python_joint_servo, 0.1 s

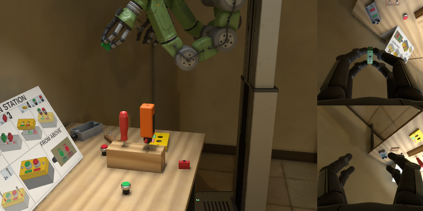R joints -32 -38 96 83 118 147 31, 428 0 354, 42 21 -88, -49 87 -2, 84, tips 18 -50 147, 18 50 147, -18 50 147, -18 -50 147. L joints 9 7 45 105 65 -159 -3, 565 288 388, 62 17 -77, -44 88 -16, 8, tips 18 12 146, 18 -12 146, -18 -12 146, -18 12 146. Torso joints 821. Base. Camera 361 1663 579, 1 -95 -31, -100 -1 0
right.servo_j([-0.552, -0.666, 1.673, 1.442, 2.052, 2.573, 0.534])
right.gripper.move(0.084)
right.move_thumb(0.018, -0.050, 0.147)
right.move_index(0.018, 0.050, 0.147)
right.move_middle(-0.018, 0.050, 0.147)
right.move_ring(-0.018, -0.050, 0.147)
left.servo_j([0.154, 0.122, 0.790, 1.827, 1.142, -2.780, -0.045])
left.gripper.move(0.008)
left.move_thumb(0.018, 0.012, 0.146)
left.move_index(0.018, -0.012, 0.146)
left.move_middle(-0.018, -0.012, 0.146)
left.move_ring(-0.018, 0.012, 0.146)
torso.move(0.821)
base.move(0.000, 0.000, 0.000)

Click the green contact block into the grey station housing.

right.servo_j([-0.541, -0.647, 1.665, 1.426, 2.064, 2.568, 0.533])
left.servo_j([0.150, 0.141, 0.767, 1.822, 1.128, -2.768, -0.054])
left.gripper.move(0.000)
left.move_thumb(0.019, -0.002, 0.140)
left.move_index(0.019, 0.008, 0.136)
left.move_middle(-0.017, 0.007, 0.138)
left.move_ring(-0.017, -0.007, 0.138)
base.move(0.009, -0.001, 0.008)
